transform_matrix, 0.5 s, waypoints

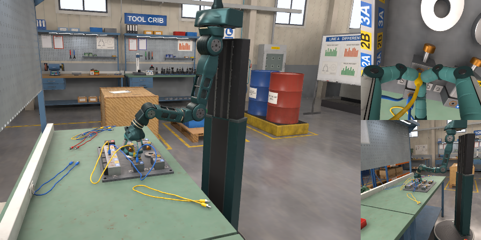R 439 -163 910, 0 0 -100, -72 70 1, 8, tips 0 -14 135, 8 5 133, -12 7 135. Base. Camera 1268 820 1414, -74 -63 -24, -65 76 2
matrix: -0.698 -0.716 -0.003 0.439 -0.717 0.698 0.005 -0.163 -0.001 0.006 -1.000 0.910; gripper: 0.008; thumb: 0.000 -0.014 0.135; index: 0.008 0.005 0.133; middle: -0.012 0.007 0.135
base: 0.000 0.000 0.000

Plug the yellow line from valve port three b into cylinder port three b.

matrix: -0.697 -0.717 -0.033 0.435 -0.717 0.697 0.016 -0.162 0.011 0.035 -0.999 0.888; gripper: 0.000; thumb: 0.000 0.004 0.121; index: -0.012 -0.007 0.113; middle: 0.011 -0.006 0.113
